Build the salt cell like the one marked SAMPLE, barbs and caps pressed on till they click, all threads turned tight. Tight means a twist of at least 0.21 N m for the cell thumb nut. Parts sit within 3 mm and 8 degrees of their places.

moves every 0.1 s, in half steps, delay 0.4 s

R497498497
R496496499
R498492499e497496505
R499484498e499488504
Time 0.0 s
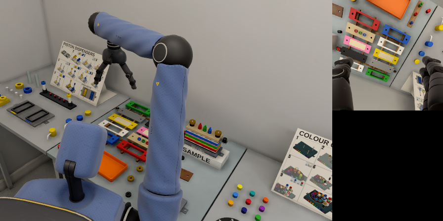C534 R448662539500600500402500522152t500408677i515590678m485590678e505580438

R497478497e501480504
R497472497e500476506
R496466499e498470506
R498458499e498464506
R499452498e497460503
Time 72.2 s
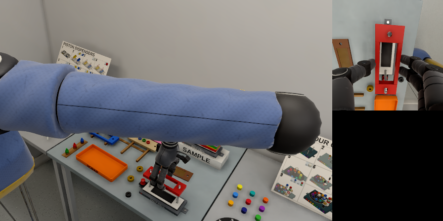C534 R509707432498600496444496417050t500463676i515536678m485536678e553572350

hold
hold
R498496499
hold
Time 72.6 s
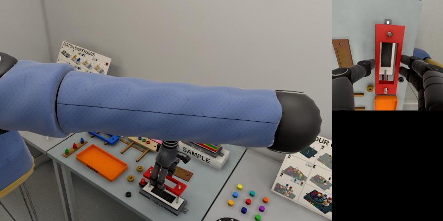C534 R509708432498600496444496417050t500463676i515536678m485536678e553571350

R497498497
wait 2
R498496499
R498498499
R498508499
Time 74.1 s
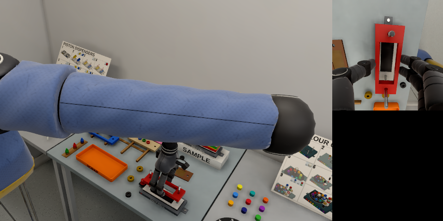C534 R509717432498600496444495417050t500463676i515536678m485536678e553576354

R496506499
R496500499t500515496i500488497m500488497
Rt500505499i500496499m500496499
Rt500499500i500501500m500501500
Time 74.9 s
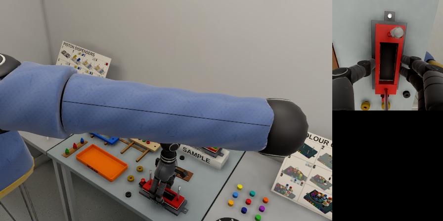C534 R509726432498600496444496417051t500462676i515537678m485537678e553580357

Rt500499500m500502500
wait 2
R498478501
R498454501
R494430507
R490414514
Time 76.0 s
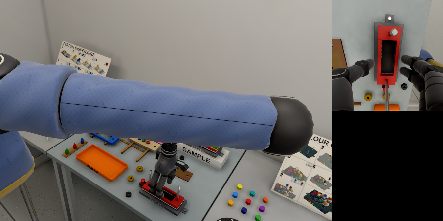C534 R509716433498600497444496417060t500458676i515540678m485541678e553576354

R459446584500500500500e496464586
R455454590
R454466593
R452480595501498498500
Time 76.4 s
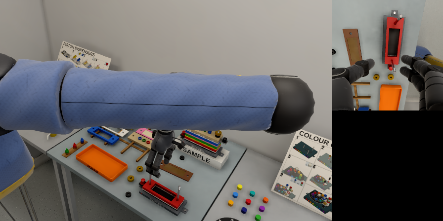C534 R504698444498600497444496417060t500458676i515540678m485541678e553568361

R453484599502498499500e476494603
R453490597e473492600
R451494597
R451498597502500499500
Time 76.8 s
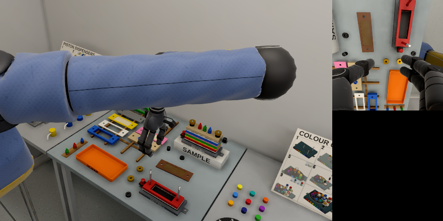C534 R496690463498600497444496417060t500458676i515540678m485541678e552562382

R451508597
R454510595504500499500
R451512597e458514586
R454516595e454512587
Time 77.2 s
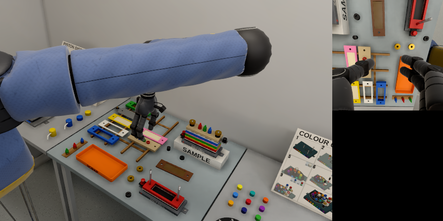C534 R486689485498600497445497417060t500458676i515540678m485541678e546560405

R454520595
R454522593502500499500
R455528591
R455530591
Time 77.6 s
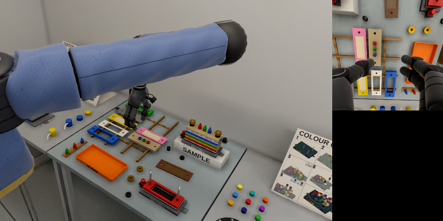C534 R477692506499600498445498417060t500458676i515540678m485541678e537563426

R455536590502498499500
R458540588e435534574
R458546586504500499500e433536571
R459550582
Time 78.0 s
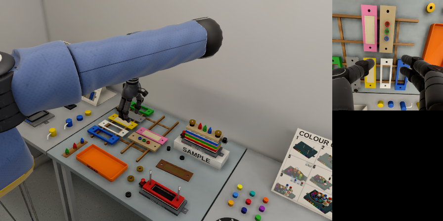C534 R468698526499600498445498417060t500458676i515540678m485541678e525567445

R466556572
R472562559
R482554535
R491542516
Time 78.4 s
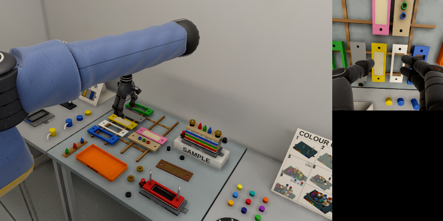C534 R459707545499600499445499417060t500458676i515540678m485541678e511574461

R497522503
hold
hold
R498510499500500500500
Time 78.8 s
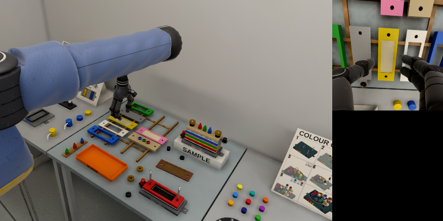C534 R454719556499600499445499417060t500458676i515540678m485541678e499583471

R498524499498498501500
R498534499
R498534499498500499500
R499528498
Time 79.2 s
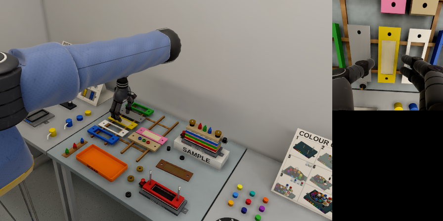C534 R454721557500600500445500417060t500458676i515540678m485541678e498586471

R499518498
R501510498t500497501
hold
R498504499t500495501m500501500
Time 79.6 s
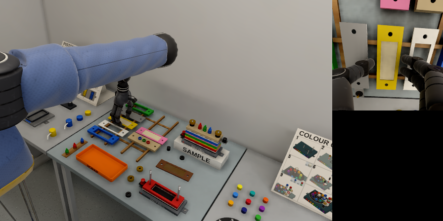C534 R454729557499600498445498416058t500460676i515540678m485541678e496590472

Rt500498501i500496500m500496500
Ri500495500m500495500
Ri500499500m500495500
R500500500t500502500i500499500m500499500
Rt500506499i500496499m500497499
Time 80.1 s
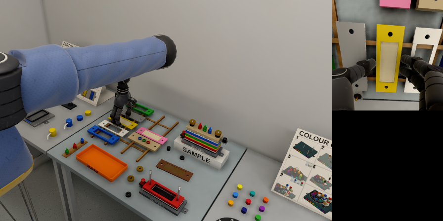C534 R454730557499600498445498416055t500462676i515540678m485540678e495592472

Rt500510498i500492498m500493498
hold
Rt500509498i500491498m500491498
R499496498m500492499
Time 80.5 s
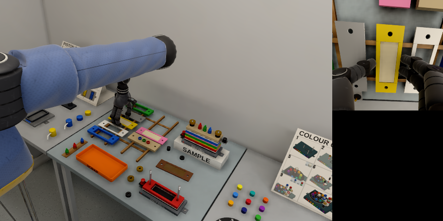C534 R454731557499600498445498416053t500462676i515538678m485538678e495592472

R499490498i500492499
R498480499
R498470499
R496464499
R496464499
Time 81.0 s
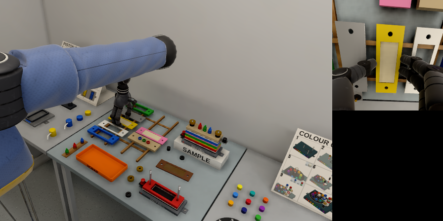C534 R454731557499600498445498416051t500463676i515537678m485537678e495592472

R496472499
R498484499
hold
hold
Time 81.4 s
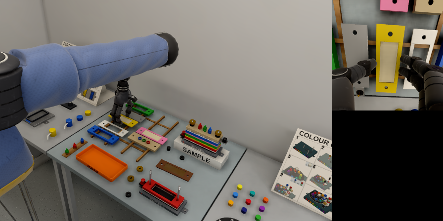C534 R454726557499600498445498416051t500463676i515537678m485537678e497589472

R496498499
R497494497e494496507
R501480490
R506464479
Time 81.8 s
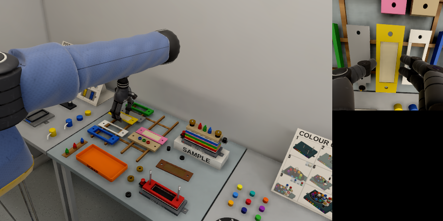C534 R454722557499600498445498416051t500463676i515537678m485537678e497587471

R518452455
R528450433
R537452417
R539458407
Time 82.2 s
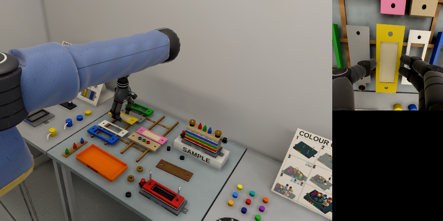C534 R454721556499600498445498416051t500463676i515537678m485537678e498585471

R540462405
R540464405e565472428
R540468403e561470425
R543470402
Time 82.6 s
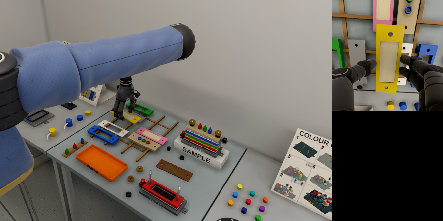C534 R460711543499600499445499416051t500463676i515537678m485537678e511578461

R543472400
R541476401
R543476402
R543478402498502499500e548484407
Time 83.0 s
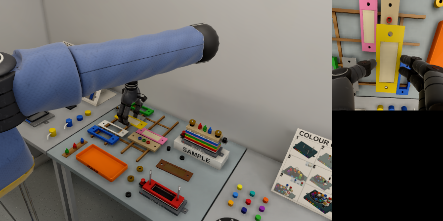C534 R469704523499600499445499416051t500463676i515537678m485537678e525571445

R541480401e544484404
R541480401e541488399
R543482400e539492394
R543484402e535490391
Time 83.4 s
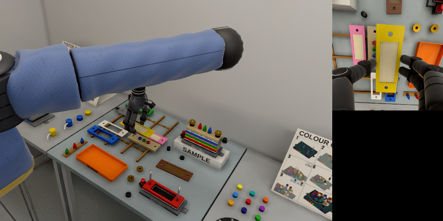C534 R478699502499600499445499416051t500463676i515537678m485537678e538567425

R543486402e529494390
R541488401e527494385
R541490399
R542490404
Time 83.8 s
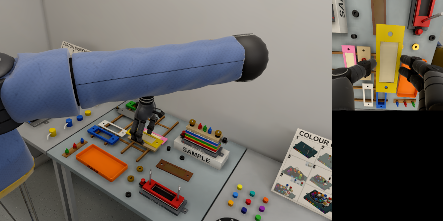C534 R488695480499600499445499417051t500463676i515537678m485537678e547564403

R543500402
R541504401e507508373
R536514410
R530524425
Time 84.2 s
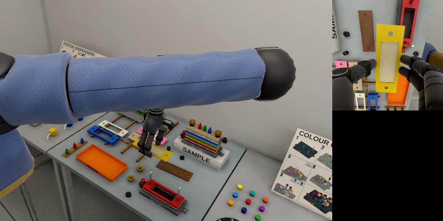C534 R497693459499600499445499417051t500463676i515537678m485537678e552563379

R519534453
R507532481
R499522496
R498510499
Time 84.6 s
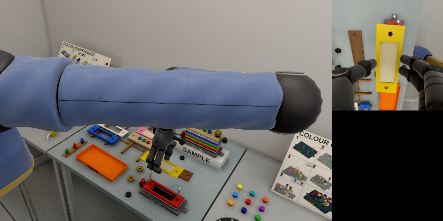C534 R507694439499600499445499417051t500463676i515537678m485537678e553564354

R496504499
R496504499
R496504499
R496504499
